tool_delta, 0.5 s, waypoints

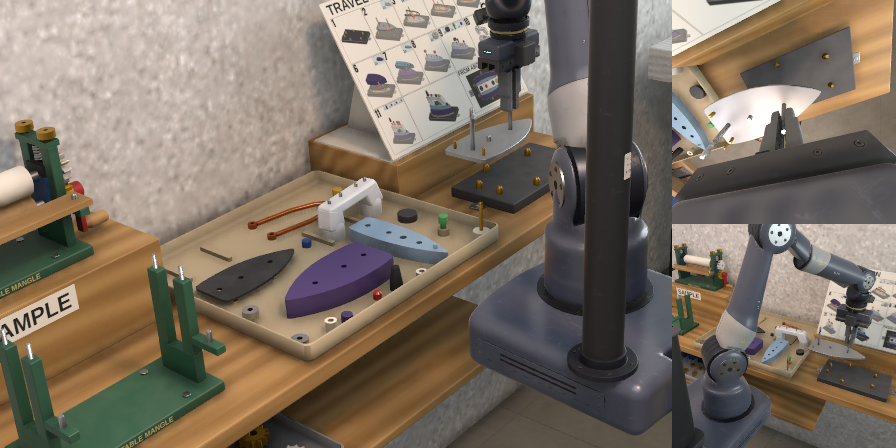R 251 684 1846, 0 100 0, 73 0 69, 7. Base. Camera 850, -3 44 90, 100 8 0

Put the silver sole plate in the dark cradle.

R510580531500500500493 B500500500
